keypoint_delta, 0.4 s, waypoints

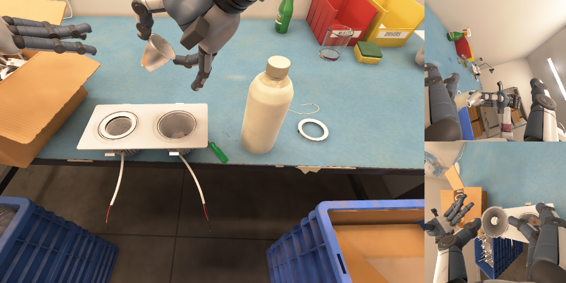R -77 170 322, -62 66 42, 73 68 -1, 45, tips 0 -33 145, 23 78 145, 0 30 147, -23 78 145. L -239 106 364, 82 -20 54, 0 -94 -34, 126, tips 0 76 145, 23 -100 131, 0 -74 147, -23 -100 132. Camera 1158, 0 80 60, 100 0 0

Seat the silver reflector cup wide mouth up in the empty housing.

R467519470571571500570513513t500508498i500500500m500487497r500500500 L500500500t500500500i500497497m500500500r500496496
